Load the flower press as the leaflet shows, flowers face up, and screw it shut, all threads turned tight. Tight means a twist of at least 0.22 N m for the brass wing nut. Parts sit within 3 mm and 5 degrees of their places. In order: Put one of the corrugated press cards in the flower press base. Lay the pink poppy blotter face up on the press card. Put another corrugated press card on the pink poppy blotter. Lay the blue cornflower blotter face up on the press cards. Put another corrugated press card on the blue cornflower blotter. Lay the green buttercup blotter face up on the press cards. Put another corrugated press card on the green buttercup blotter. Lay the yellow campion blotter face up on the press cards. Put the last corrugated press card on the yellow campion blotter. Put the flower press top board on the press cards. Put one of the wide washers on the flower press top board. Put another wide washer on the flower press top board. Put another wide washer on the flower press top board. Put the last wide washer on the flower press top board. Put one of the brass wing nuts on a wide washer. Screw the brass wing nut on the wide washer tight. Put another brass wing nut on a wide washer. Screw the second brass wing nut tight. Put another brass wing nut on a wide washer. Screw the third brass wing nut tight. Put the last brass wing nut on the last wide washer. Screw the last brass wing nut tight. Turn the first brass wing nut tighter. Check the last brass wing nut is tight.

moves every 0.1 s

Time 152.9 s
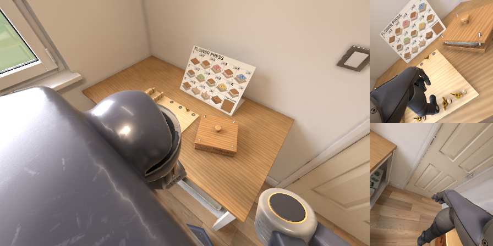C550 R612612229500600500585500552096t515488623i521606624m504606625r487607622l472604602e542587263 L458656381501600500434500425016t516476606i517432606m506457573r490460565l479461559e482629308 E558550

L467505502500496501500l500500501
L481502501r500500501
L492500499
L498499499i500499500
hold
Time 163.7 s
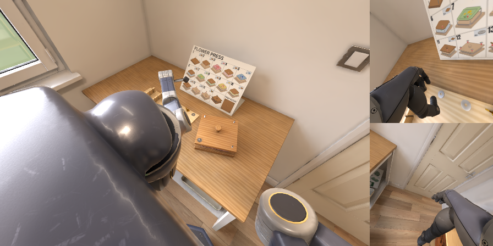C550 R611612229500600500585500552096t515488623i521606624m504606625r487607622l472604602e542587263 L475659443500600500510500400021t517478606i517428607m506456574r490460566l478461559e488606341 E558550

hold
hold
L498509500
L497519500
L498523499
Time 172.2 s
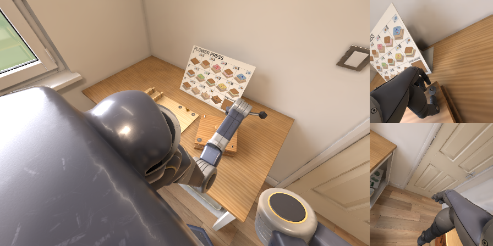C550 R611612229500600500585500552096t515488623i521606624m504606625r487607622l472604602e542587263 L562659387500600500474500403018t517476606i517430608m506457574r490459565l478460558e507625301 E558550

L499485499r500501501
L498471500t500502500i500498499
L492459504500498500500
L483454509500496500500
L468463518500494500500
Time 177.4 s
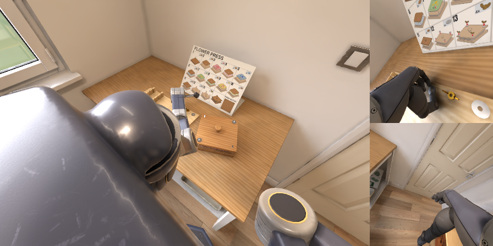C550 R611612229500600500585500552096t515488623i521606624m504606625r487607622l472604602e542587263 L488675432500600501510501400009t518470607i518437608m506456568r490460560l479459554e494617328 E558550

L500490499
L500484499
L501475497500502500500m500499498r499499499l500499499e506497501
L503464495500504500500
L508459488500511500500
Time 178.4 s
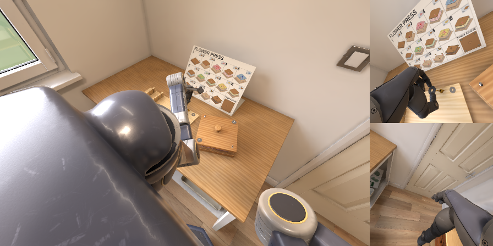C550 R611612229500600500585500552096t515488623i521606624m504606625r487607622l472604602e542587263 L501647415500600501463501407009t518470607i518437608m506455564r490458558l478459552e496622318 E558550

L536481452499526499500
L537484452499525499500
L537487452499525500500
L538490451499525500500
L538492450499525500500
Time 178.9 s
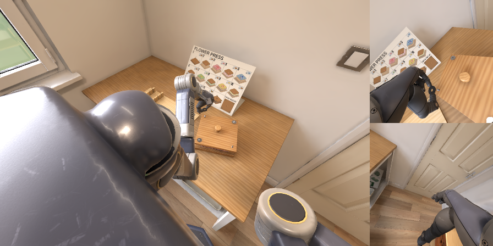C550 R611612229500600500585500552096t515488623i521606624m504606625r487607622l472604602e542587263 L523637387500600501421500439009t518470607i518437608m506455564r490458558l478459552e495627309 E558550

L538494450499526500500
L538498450499527499500
L537502450499528499500
L536506452499529500500
L533512456499531500500
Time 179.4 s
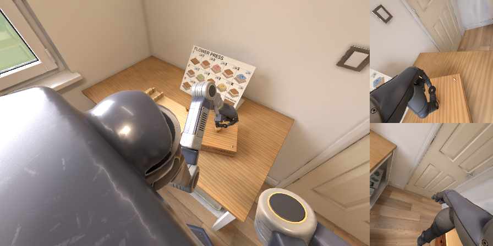C550 R611612229500600500585500552096t515488623i521606624m504606625r487607622l472604602e542587263 L543637360500600501401500487009t518470607i518437608m506455564r490458558l478459552e494629302 E558550

L527516464499529500500
L519517474499524500500
L512519485500517500500
L506520496500508499500
L502515500
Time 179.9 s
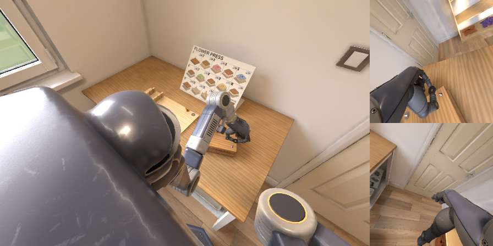C550 R611612229500600500585500552096t515488623i521606624m504606625r487607622l472604602e542587263 L553647348500600500403500526009t518470607i518437608m506455564r490458558l478459552e494630300 E558550

L500506500500500500500
hold
hold
L498508500
L497517500
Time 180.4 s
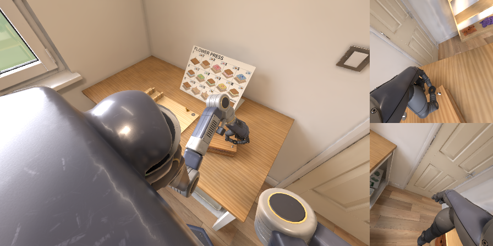C550 R611612229500600500585500552096t515488623i521606624m504606625r487607622l472604602e542587263 L553651349500600500403500526009t518470607i518437608m506455564r490458558l478459552e493630299 E558550

L497517500
L499512500
L499509499
L500507499
L500507499
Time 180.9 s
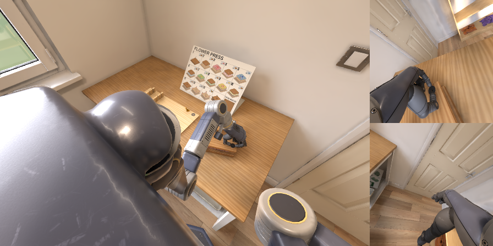C550 R611612229500600500585500552096t515488623i521606624m504606625r487607622l472604602e542587263 L552658349500600500403500526009t518470607i518437608m506455564r490458558l478459552e491631297 E558550

L499506499
L499503499
hold
hold
hold
Lt499499499i500503499
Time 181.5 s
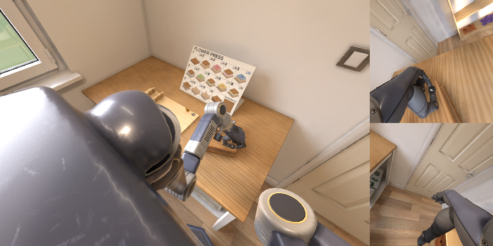C550 R611612229500600500585500552096t515488623i521606624m504606625r487607622l472604602e542587263 L552660349500600500403500526009t518470607i518437608m506455564r490458558l478459552e491631297 E558550

Lt500501500i500501500
Lt500502500i500498500
Lt500503500i500497500
Lt500504500i500495500m500500501
Lt499504500i499495500m500501505r500500503l500501502
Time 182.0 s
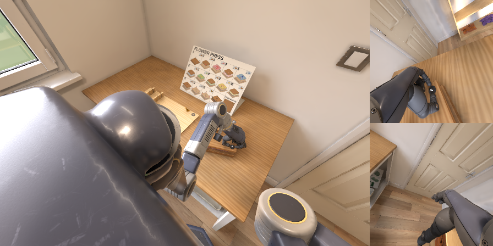C550 R611612229500600500585500552096t515488623i521606624m504606625r487607622l472604602e542587263 L552660349500600500403500526013t518473607i518434608m506455564r490458558l478459552e491631297 E558550

Lm500501507r500501504l501503503
Lm500501507r500501503l501502504
Lm500500505r500500502l500501502
Li500499500r500500502l500500502
Lm500500502l500500502
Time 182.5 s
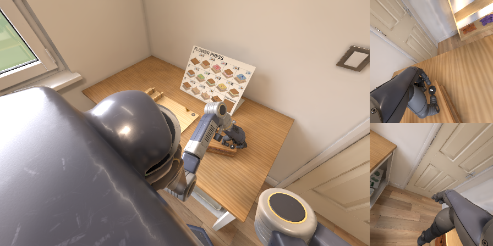C550 R611612229500600500585500552096t515488623i521606624m504606625r487607622l472604602e542587263 L552660349500600500403500526017t517476607i517431608m506456573r490459563l479461557e491631297 E558550

Lr500500502
Lr500500502l500500502
L500492499r500500502
L500478499
L505468506500496500500t500502500i500498500r500501501
L514465519500489500500r500501501
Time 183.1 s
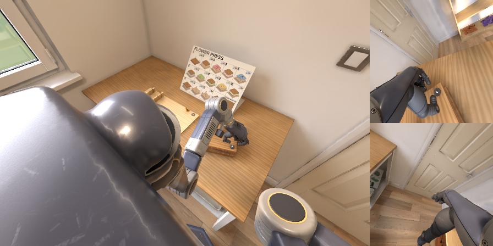C550 R611612229500600500585500552096t515488623i521606624m504606625r487607622l472604602e542587263 L553652350500600500403500523018t517476607i517430608m506457574r490459565l478461559e493630300 E558550

L521471534500481500500
L524483548500474500500e526486521
L519492556500470500500
L510497560501467500500
L497500561501466500500
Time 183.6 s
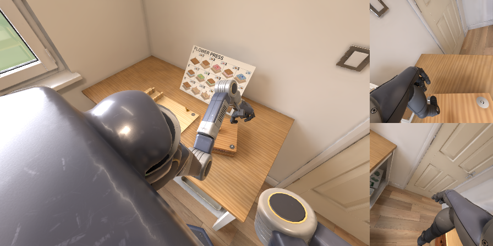C550 R611612229500600500585500552096t515488623i521606624m504606625r487607622l472604602e542587263 L563643373499600499402499481020t517478607i517428608m506457574r490460566l478461559e505622311 E558550

L486503559501467499500
L476507556502466499500
L468510552502466500500
L459512545501466501500
L452514538501466501500
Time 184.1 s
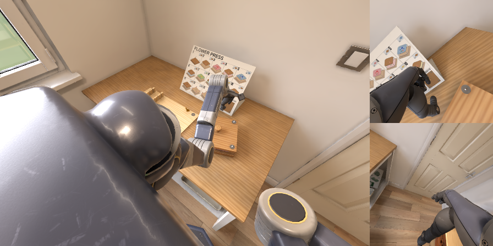C550 R611612229500600500585500552096t515488623i521606624m504606625r487607622l472604602e542587263 L550647407500600499438499421020t517478607i517428608m506457574r490460566l478461559e507618318 E558550

L446516529501467500500
L441517519501468500500
L440517509501469501500
L443516499501472501500
L452513494501477501500
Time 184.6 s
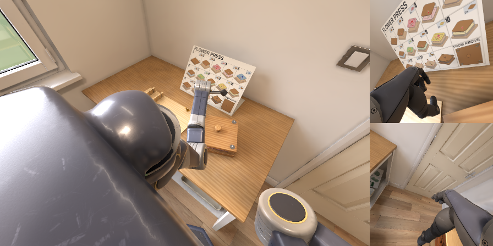C550 R611612229500600500585500552096t515488623i521606624m504606625r487607622l472604602e542587263 L520656416500600500493500400020t517478607i517428608m506457574r490460566l478461559e502622316 E558550

L465510492500483501500
L479506493500490500500
L491502496
hold
L500499499500500501500
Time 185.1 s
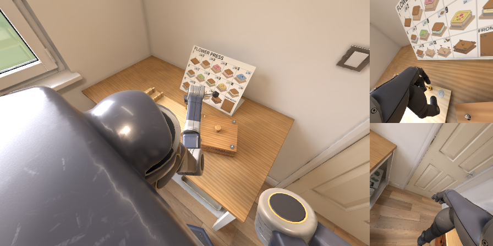C550 R611612229500600500585500552096t515488623i521606624m504606625r487607622l472604602e542587263 L509660415500600500510500400020t517478607i517428608m506457574r490460566l478461559e500624312 E558550

hold
hold
L499508499
L498518500
L497524500
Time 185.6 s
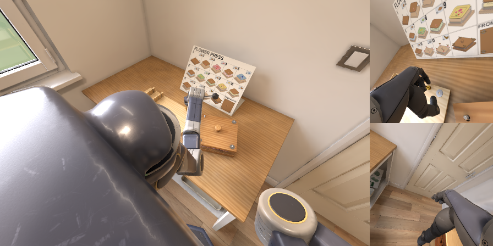C550 R611612229500600500585500552096t515488623i521606624m504606625r487607622l472604602e542587263 L509664415500600500510500400020t517478607i517428608m506457574r490460566l478461559e499624312 E558550

L497523501
L498518500
L499512499
L500510498
L500509498
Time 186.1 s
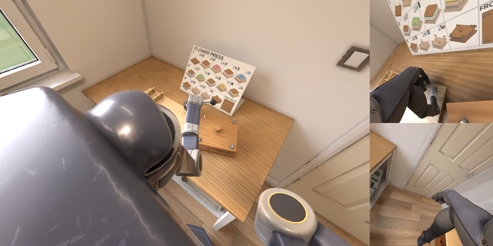C550 R611612229500600500585500552096t515488623i521606624m504606625r487607622l472604602e542587263 L508674415500600500510500400020t517478607i517428608m506457574r490460566l478461559e498625312 E558550

hold
hold
hold
Lt501495500i500505500
hold
hold
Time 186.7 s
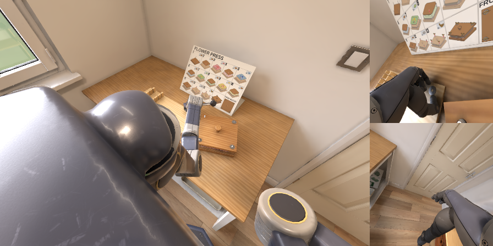C550 R611612229500600500585500552096t515488623i521606624m504606625r487607622l472604602e542587263 L508675415500600500510500400015t517475607i517432607m506457574r490460566l478461559e498625312 E558550

L500500499i500504501
Li501504501
Lt500498500i501505501
Lt500497500i501505500
Lt500496500i500505500
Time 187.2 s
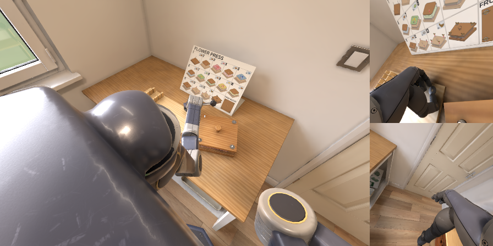C550 R611612229500600500585500552096t515488623i521606624m504606625r487607622l472604602e542587263 L508675416500600500510500401010t517472607i518438608m506457574r490460566l478461559e498625312 E558550

Lt500500499i500501500
Lt500498498i500503498m500500498r500500499l501500499
Lt501497498i501504498m500500497r500500497l501500497
Lt501496498m500500497
L499500499m500500497r500500497
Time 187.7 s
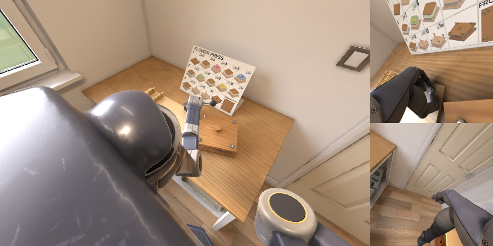C550 R611612229500600500585500552096t515488623i521606624m504606625r487607622l472604602e542587263 L508675416500600500510500400009t518471607i518437608m506457571r490460563l479461557e498625312 E558550

Lt500497498m500500497r500500497l500500498
Lm500500497l500499498
Lm500500497r500500497l500499498
hold
L499499499m500500497r500499498l500499498
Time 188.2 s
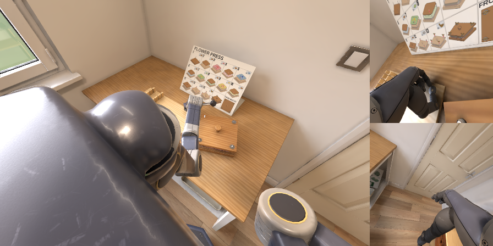C550 R611612229500600500585500552096t515488623i521606624m504606625r487607622l472604602e542587263 L508675416500600500510500400009t518471607i518437608m507456567r490460559l479460554e498625312 E558550

L499495499
L500491499
L500486499m500499499r499499499
L500478499500501500500t499499499i500504498m500499501r499499500
L500468499m500500502r500499501l500500501
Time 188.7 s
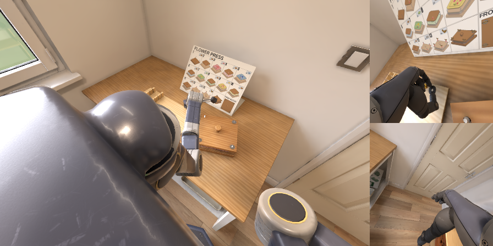C550 R611612229500600500585500552096t515488623i521606624m504606625r487607622l472604602e542587263 L508667415500600500509500400009t517471607i518437608m507456565r490458558l478459553e498625312 E558550

L502458497500502499500
L507450492500506500500t500499499m500500502r500500502l501501502
L512447485500509500500
L517449478500511500500
L523461472500513500500i501504498
